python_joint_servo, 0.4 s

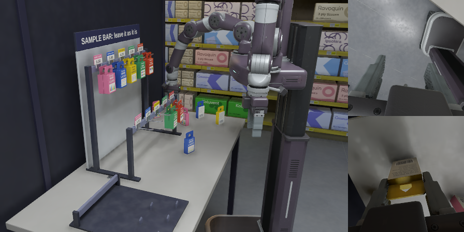R joints 35 73 23 59 0 25 74, 429 -450 878, 0 0 -100, -94 34 0, 54. L joints 72 1 57 111 -1 11 -71, 136 418 1070, 0 0 -100, 0 -100 0, 66. Torso joints 915. Base. Camera 403 1412 1480, 1 -94 -35, -100 -1 1
right.servo_j([0.617, 1.277, 0.402, 1.028, 0.002, 0.436, 1.294])
right.gripper.move(0.054)
left.servo_j([1.255, 0.023, 0.987, 1.939, -0.010, 0.195, -1.244])
left.gripper.move(0.066)
torso.move(0.915)
base.move(0.000, 0.000, 0.000)

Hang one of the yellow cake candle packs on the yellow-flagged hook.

right.servo_j([0.615, 1.258, 0.410, 1.043, -0.012, 0.424, 1.308])
right.gripper.move(0.051)
